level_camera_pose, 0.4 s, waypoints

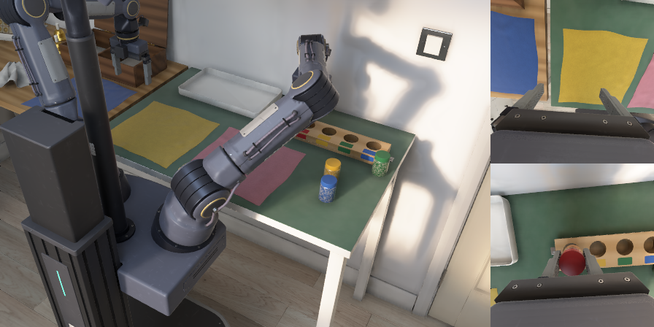R 228 804 1344, 14 96 23, 87 0 -50, 43. L -337 740 1389, 0 100 0, 87 0 -50, 110. Base. Camera 912, 1 61 79, 100 -2 0
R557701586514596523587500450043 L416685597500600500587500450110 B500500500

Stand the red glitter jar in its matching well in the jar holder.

R556708586514596523587500450037
